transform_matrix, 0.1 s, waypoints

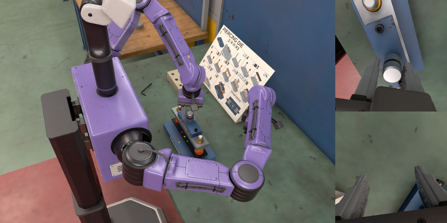R 541 -139 153, 0 0 -100, -81 -59 0, 72. L 355 24 185, -1 0 -100, 88 -48 -1, 37. Base. Camera -37 -735 1077, 26 65 -71, 93 -37 -1
right matrix: 0.589 -0.808 -0.001 0.541 -0.808 -0.589 0.002 -0.139 -0.002 0.000 -1.000 0.153; gripper: 0.072
left matrix: 0.478 0.879 -0.007 0.355 0.879 -0.478 0.003 0.024 -0.001 -0.007 -1.000 0.185; gripper: 0.037
base: 0.000 0.000 0.000

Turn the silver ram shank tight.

right matrix: 0.589 -0.808 0.000 0.540 -0.808 -0.589 0.003 -0.140 -0.002 -0.001 -1.000 0.153
left matrix: 0.404 0.915 0.003 0.357 0.915 -0.404 -0.001 0.025 0.000 0.004 -1.000 0.186; gripper: 0.000
base: 0.000 0.000 0.001
